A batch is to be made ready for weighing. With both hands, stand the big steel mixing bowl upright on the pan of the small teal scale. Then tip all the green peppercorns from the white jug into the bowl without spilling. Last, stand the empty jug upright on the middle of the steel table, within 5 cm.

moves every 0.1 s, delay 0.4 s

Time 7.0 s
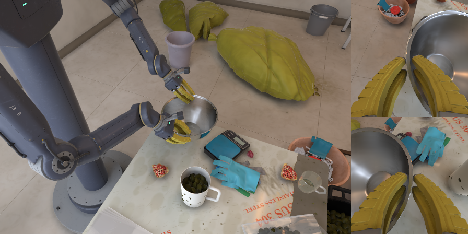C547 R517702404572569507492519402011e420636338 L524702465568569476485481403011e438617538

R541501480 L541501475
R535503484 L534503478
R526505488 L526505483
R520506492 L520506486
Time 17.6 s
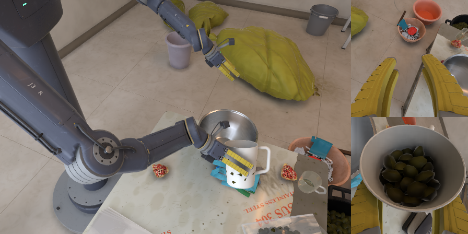C547 R555687365579559483530438428100e453611323 L565672479572569492508481402051e462601537

hold
R502496504495499500500
R504491507490498499500
R505486512486497498500
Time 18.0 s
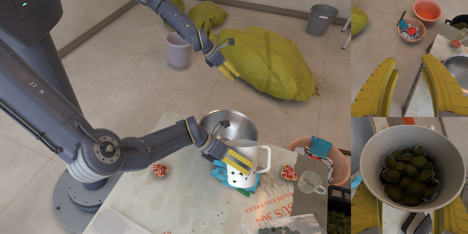C547 R555687365579559483530438427100e453611323 L565672479572569492508481402051e462601537

R505485513483496498500
R506485514481496498500
R506486514481496498500
R505488514482496497500
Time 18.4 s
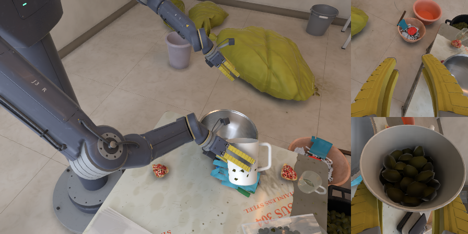C547 R556684367580555478531429436100e455610327 L565672479572569492508481402051e462601537

R504491514482496497500
R504492513481496497500
R504492513481496496500
R503493512482496496500
